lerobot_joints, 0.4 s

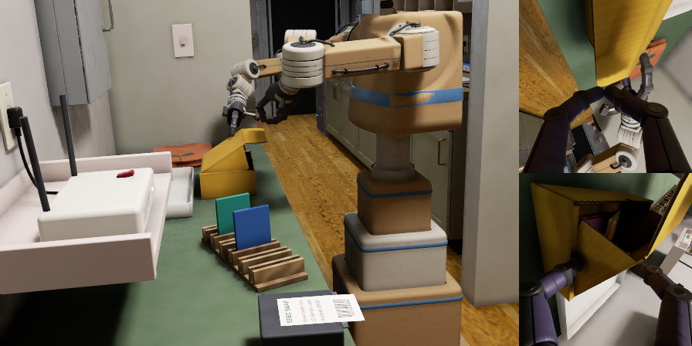R joints 70 41 -74 90 -45 13 42, 476 -92 112, 18 80 -58, -16 60 78, 54, tips 0 -34 145, 0 36 146. L joints 89 21 -80 126 -64 -29 1, 369 -26 183, 38 -62 -69, 90 7 43, 0, tips 0 6 146, 0 -9 146. Torso joints 466. Base. Camera 493 1617 484, -5 -96 -27, -100 7 -6
{"right_j1.pos": 69.9, "right_j2.pos": 41.0, "right_j3.pos": -73.6, "right_j4.pos": 90.1, "right_j5.pos": -45.1, "right_j6.pos": 13.3, "right_j7.pos": 41.8, "right_grip.pos": 43, "right_thumb_x.pos": 0.0, "right_thumb_y.pos": -34.1, "right_thumb_z.pos": 144.9, "right_index_x.pos": 0.0, "right_index_y.pos": 36.2, "right_index_z.pos": 146.0, "left_j1.pos": 88.8, "left_j2.pos": 20.6, "left_j3.pos": -79.7, "left_j4.pos": 125.8, "left_j5.pos": -63.8, "left_j6.pos": -29.2, "left_j7.pos": 0.8, "left_grip.pos": 0, "left_thumb_x.pos": 0.0, "left_thumb_y.pos": 6.4, "left_thumb_z.pos": 145.8, "left_index_x.pos": 0.0, "left_index_y.pos": -8.9, "left_index_z.pos": 146.2, "t1.pos": 466.4, "forward.pos": 0.0, "left.pos": 0.0, "turn_left.pos": 0.0}

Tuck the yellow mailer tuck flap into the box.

{"right_j1.pos": 69.3, "right_j2.pos": 40.9, "right_j3.pos": -73.9, "right_j4.pos": 89.5, "right_j5.pos": -44.8, "right_j6.pos": 13.5, "right_j7.pos": 41.3, "right_grip.pos": 58, "right_thumb_x.pos": 0.0, "right_thumb_y.pos": -54.1, "right_thumb_z.pos": 146.9, "right_index_x.pos": 0.0, "right_index_y.pos": 35.1, "right_index_z.pos": 145.7, "left_j1.pos": 87.9, "left_j2.pos": 11.6, "left_j3.pos": -86.5, "left_j4.pos": 122.9, "left_j5.pos": -63.3, "left_j6.pos": -41.2, "left_j7.pos": -3.2, "left_grip.pos": 0, "left_thumb_x.pos": 0.0, "left_thumb_y.pos": 3.1, "left_thumb_z.pos": 145.1, "left_index_x.pos": 0.0, "left_index_y.pos": -2.9, "left_index_z.pos": 143.9, "t1.pos": 465.0, "forward.pos": 0.0, "left.pos": 0.0, "turn_left.pos": 0.0}
